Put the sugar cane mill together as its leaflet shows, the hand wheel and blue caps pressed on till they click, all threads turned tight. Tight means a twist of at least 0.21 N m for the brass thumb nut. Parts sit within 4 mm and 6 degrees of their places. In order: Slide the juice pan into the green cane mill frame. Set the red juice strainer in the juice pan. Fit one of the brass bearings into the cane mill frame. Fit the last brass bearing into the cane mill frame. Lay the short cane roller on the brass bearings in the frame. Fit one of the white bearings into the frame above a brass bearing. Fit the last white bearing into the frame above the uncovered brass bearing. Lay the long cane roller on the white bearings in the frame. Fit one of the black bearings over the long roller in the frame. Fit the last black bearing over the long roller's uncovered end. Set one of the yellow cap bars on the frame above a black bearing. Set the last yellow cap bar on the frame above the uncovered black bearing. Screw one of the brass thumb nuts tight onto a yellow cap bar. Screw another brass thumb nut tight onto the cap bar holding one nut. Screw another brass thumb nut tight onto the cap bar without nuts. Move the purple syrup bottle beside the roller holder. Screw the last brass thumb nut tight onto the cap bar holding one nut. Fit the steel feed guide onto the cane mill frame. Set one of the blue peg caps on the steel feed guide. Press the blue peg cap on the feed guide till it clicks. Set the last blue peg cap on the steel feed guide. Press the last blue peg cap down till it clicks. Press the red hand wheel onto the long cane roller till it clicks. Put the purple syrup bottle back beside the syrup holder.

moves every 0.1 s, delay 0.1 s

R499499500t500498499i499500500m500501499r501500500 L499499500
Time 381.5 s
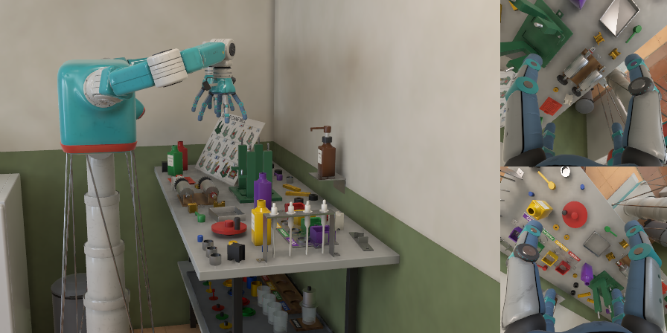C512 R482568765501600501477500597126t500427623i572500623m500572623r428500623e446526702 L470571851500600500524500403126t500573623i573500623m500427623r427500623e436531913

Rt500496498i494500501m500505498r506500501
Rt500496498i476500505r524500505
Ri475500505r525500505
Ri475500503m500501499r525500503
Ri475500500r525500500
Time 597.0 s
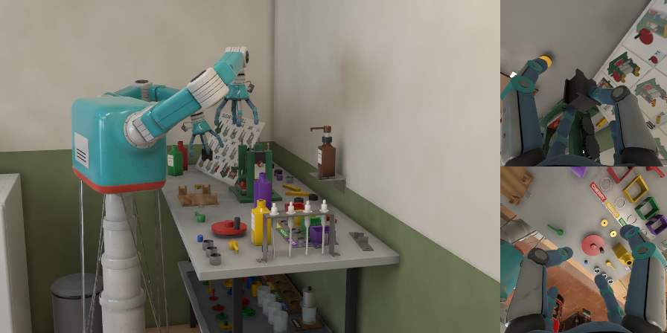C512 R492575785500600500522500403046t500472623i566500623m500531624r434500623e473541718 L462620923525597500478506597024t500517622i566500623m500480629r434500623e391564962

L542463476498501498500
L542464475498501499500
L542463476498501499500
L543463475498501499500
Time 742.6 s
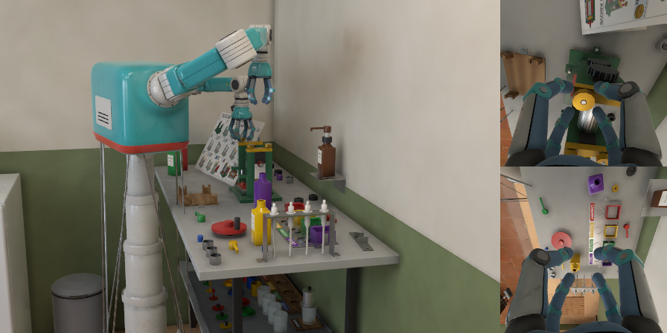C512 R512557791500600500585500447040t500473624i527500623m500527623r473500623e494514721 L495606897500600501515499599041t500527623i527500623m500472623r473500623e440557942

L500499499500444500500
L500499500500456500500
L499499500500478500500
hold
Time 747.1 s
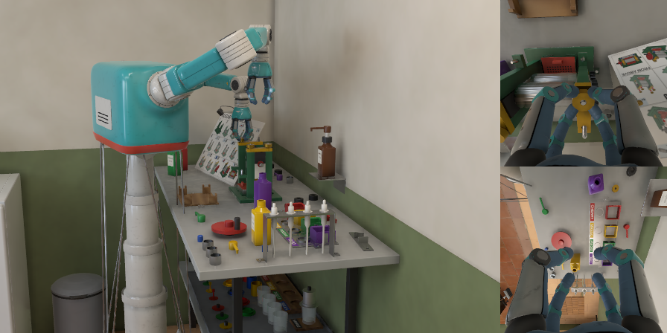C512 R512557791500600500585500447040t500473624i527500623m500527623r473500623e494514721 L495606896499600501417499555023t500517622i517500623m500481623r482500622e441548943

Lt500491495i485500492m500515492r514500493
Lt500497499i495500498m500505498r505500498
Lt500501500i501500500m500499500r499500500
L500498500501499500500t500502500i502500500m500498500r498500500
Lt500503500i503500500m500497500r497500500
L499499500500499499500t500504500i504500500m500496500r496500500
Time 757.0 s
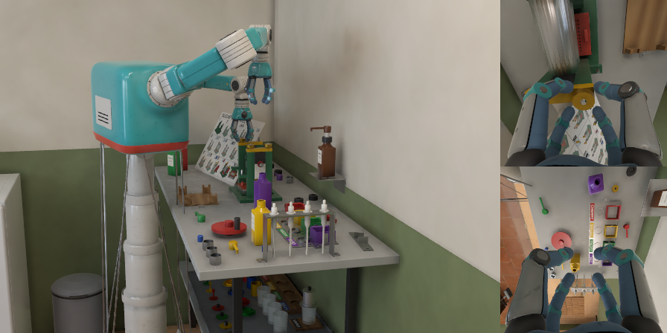C512 R512557791500600500585500447040t500473624i527500623m500527623r473500623e494514721 L496606896500600502456502410041t500527623i527500623m500473623r473500623e441550943

L500499499500444499500
L500498499500443499500
L499498500500443499500
L499499500500445499500
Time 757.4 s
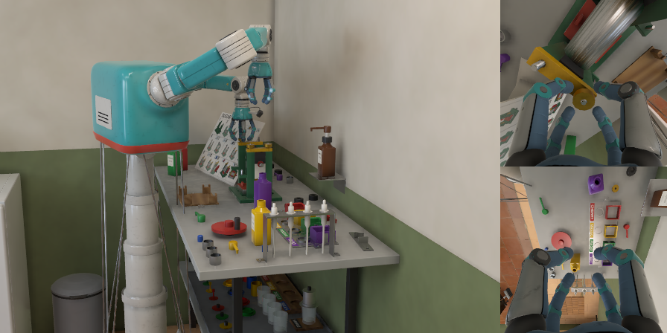C512 R512557791500600500585500447040t500473624i527500623m500527623r473500623e494514721 L496606896500600501538502407041t500527623i527500623m500473623r473500623e440551943

L499499500500444499500
L499499500500443500500
L499498499500444500500
L499498499501444499500
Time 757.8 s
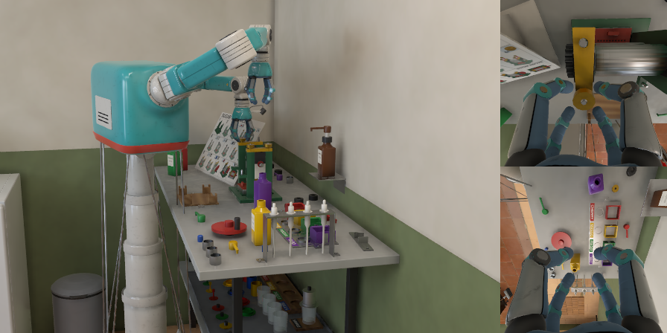C512 R512557791500600500585500447040t500473624i527500623m500527623r473500623e494514721 L496606897499600501594501466041t500527623i527500623m500473623r473500623e440553943

L499499499501444499500
L499499500500444500500
L500499500500444500500
L500499500500445499500
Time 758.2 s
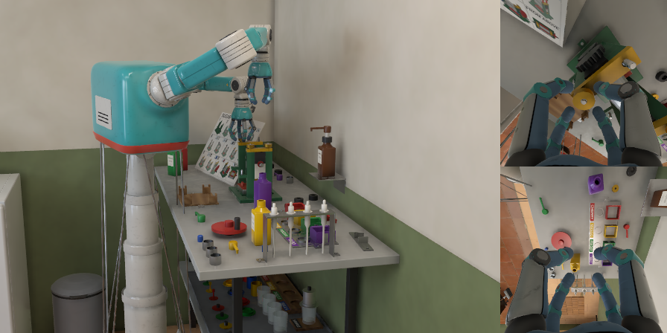C512 R512557791500600500585500447040t500473624i527500623m500527623r473500623e494514721 L496606897499600502583500556041t500527623i527500623m500473623r473500623e440554942

L500498499500444499500
L499498499500444499500
L499499499500444499500
L499499500500444500500e499509499
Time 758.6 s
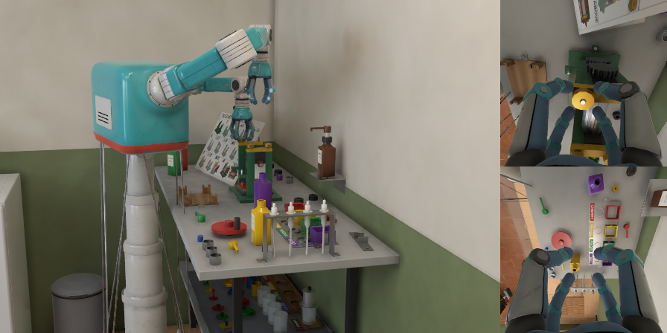C512 R512557791500600500585500447040t500473624i527500623m500527623r473500623e494514721 L496606896500600502525498597041t500527623i527500623m500473623r473500623e440556942

L499498500500444500500
L499498500500448499500
L499499500500467499500
hold
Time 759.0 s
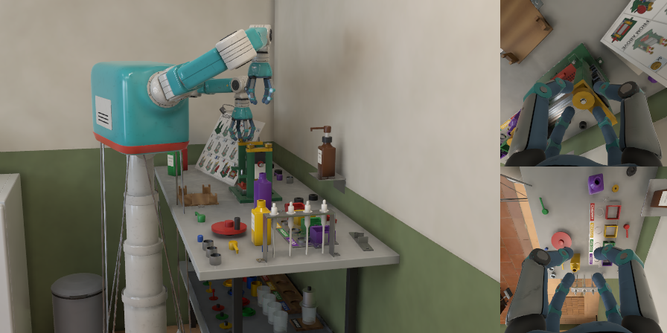C512 R512557791500600500585500447040t500473624i527500623m500527623r473500623e494514721 L496606897500600502451499587041t500527623i527500623m500473623r473500623e440559942

L500498499500498500500
L500498499
hold
Lt500497501i496500500m500504500r505500500
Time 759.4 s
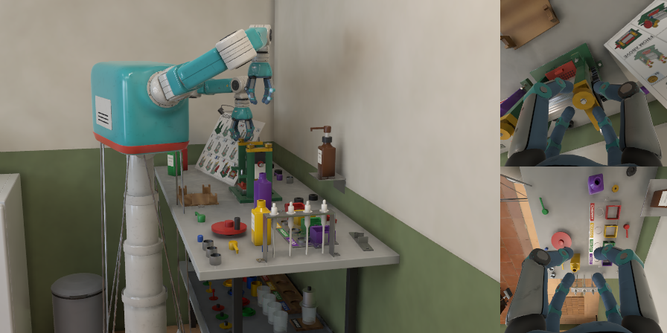C512 R512557791500600500585500447040t500473624i527500623m500527623r473500623e494514721 L496606896500600502446499584041t500527623i527500623m500473623r473500623e440559942

L499499500500501500500t500496501i495500500m500505500
Lt500496500i495500500r505500500
L499499500500501500500t500494500i495500500m500505500r506500500
Lt500494500i495500500m500505500r506500500
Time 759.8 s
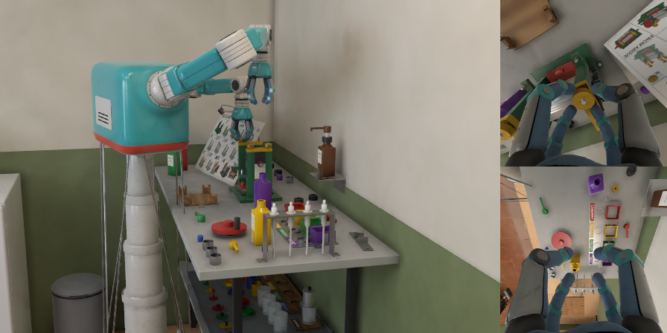C512 R512557791500600500585500447040t500473624i527500623m500527623r473500623e494514721 L496606897500600502447499585031t500523623i522500623m500478623r478500623e440559942

L499498500500501500500i495500500m500505500r506500500
Lt500499500i499500500m500501500r502500500
L500499499500501500500t500493497i490500496m500510496r511500495
L499499499500505500500t500487493i481500490m500519490r520500489
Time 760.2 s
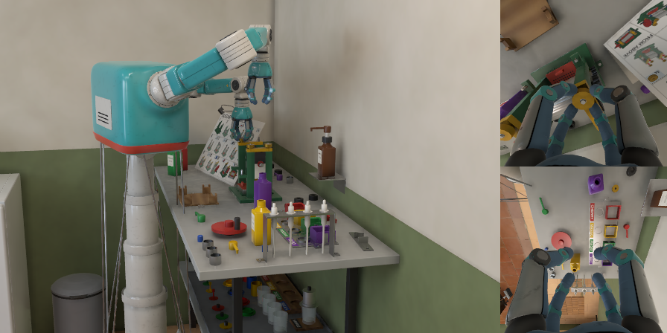C512 R512557791500600500585500447040t500473624i527500623m500527623r473500623e494514721 L496606897500600502448499586027t500520624i521500624m500480624r481500624e440559942

L499499499500525500500t500482490i475500485m500525486r525500485
L499498499500547500500i476500486m500523487
L499498500500557500500t500484491i477500487
L499498500500559501500t500489495i484500493m500515493r517500492
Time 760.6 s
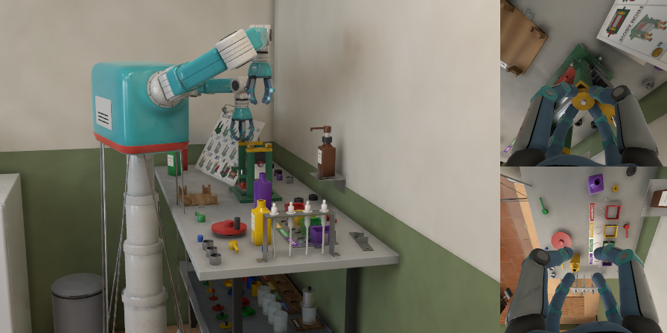C512 R512557791500600500585500447040t500473624i527500623m500527623r473500623e494514721 L496607897500600501504499600023t500518623i519500622m500481622r482500623e440557942

L499498500501559501500
L499498500500560500500i484500492m500516492
L499498500500560500500
L499498500500559500500
